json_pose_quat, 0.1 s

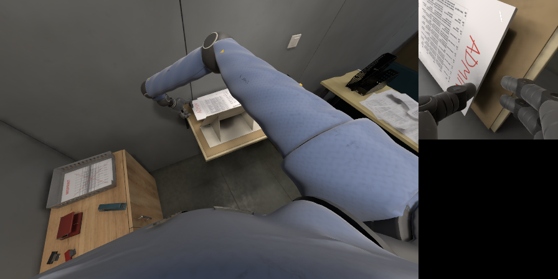R 896 73 986, 43 -48 -77, -50 58 -64, 36, tips 0 -30 177, 15 28 179, -15 29 178. Base. Head -5 56. Camera 130 -8 1728, 55 -5 -83, -9 -100 0
{"arm": {"position": [0.896, 0.073, 0.986], "rotation": [0.123, -0.330, 0.880, -0.318], "gripper": 0.036, "thumb": [0.000, -0.030, 0.177], "index": [0.015, 0.028, 0.179], "middle": [-0.015, 0.029, 0.178]}, "base": [0.000, 0.000, 0.000], "head": [-0.088, 0.979]}

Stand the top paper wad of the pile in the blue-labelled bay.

{"arm": {"position": [0.898, 0.069, 0.985], "rotation": [0.124, -0.329, 0.881, -0.317], "index": [0.015, 0.028, 0.178], "middle": [-0.015, 0.028, 0.178]}, "base": [0.000, 0.000, -0.001]}
